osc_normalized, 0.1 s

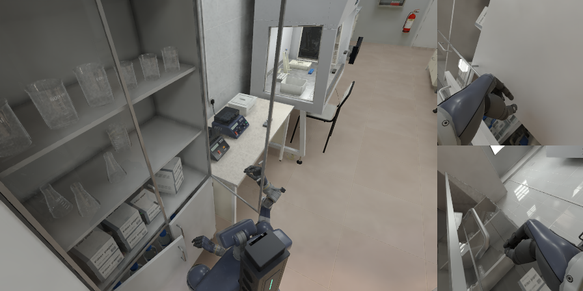R 258 -233 1041, 18 85 49, 62 -49 62, 0, tips 13 40 123, 22 49 125, 4 50 125, -12 51 122, -28 53 109. L 358 107 512, 58 69 -42, -50 -10 -86, 2, tips 15 -34 125, 16 -60 125, 6 -44 74, -10 -41 66, -21 -39 60. Camera -399 364 1934, 66 -42 -62, -56 -83 -4

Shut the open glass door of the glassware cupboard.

[0.018, 0.112, 0.009, -0.066, 0.021, -0.055, 1.00, 0.000, 0.000, 0.000, 0.000, 0.000, 0.000, 0.000, 0.000, 0.000, 0.000, 0.000, 0.000, 0.000, 0.000, 0.000, 0.000, 0.000, 0.000, 0.000, 0.000, 0.000, 0.96, 0.000, 0.000, 0.000, 0.000, 0.000, 0.000, 0.000, 0.000, 0.000, 0.000, 0.000, 0.000, 0.000, 0.000, 0.000]
